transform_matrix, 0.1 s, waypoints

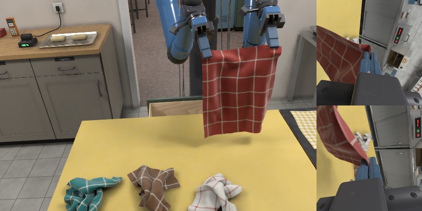R 602 -80 1162, 75 16 -64, 65 -6 75, 6. L 610 133 1186, 83 -5 -56, 56 -3 83, 2. Base. Camera 1492 -210 1547, -84 -4 -54, -1 100 -7
right matrix: -0.080 0.654 0.752 0.602 0.986 -0.058 0.156 -0.080 0.146 0.754 -0.640 1.162; gripper: 0.006
left matrix: 0.057 0.558 0.828 0.610 0.998 -0.030 -0.049 0.133 -0.002 0.829 -0.559 1.186; gripper: 0.002
base: 0.000 0.000 0.000

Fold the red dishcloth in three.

right matrix: -0.011 0.582 0.813 0.611 1.000 -0.016 0.024 -0.085 0.027 0.813 -0.581 1.175; gripper: 0.007
left matrix: 0.007 0.572 0.820 0.612 1.000 -0.006 -0.004 0.140 0.003 0.820 -0.572 1.177; gripper: 0.000
base: 0.000 -0.001 0.000
